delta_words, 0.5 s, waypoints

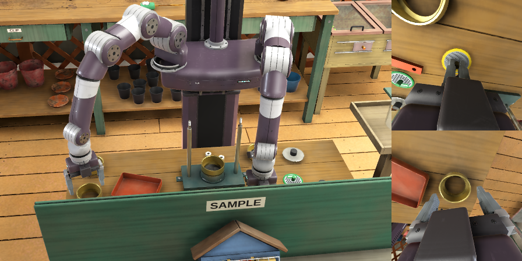R -349 1104 1101, 0 100 0, -89 0 -45, 94. L 234 1147 1087, 0 100 0, -99 0 -12, 11. Base. Camera 1168, 1 62 79, 100 -2 0

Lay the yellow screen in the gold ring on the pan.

R open 1 L left 31 up 57 ccw 3 close 6 B500500500
